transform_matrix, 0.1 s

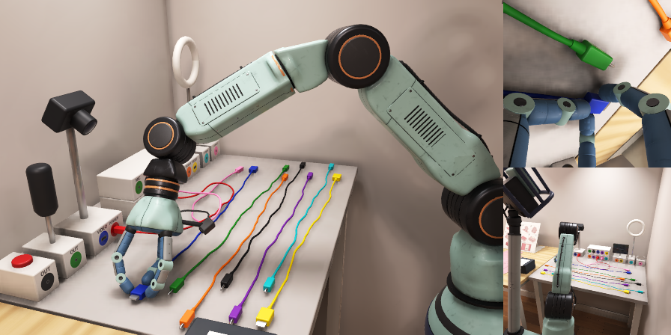R 522 314 10, -2 54 -84, -2 84 54, 18, tips 0 -5 131, 20 12 147, -20 11 147. Base. Camera 149 843 446, 30 -89 -35, -95 -32 -2
matrix: -1.000 -0.019 -0.018 0.522 -0.026 0.843 0.537 0.314 0.005 0.537 -0.844 0.010; gripper: 0.018; thumb: 0.000 -0.005 0.131; index: 0.020 0.012 0.147; middle: -0.020 0.011 0.147
base: 0.000 0.000 0.000

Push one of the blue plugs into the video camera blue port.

matrix: -1.000 -0.019 -0.018 0.522 -0.026 0.844 0.536 0.316 0.005 0.536 -0.844 0.009; gripper: 0.019; thumb: 0.000 -0.007 0.132; index: 0.019 0.012 0.147; middle: -0.020 0.011 0.146
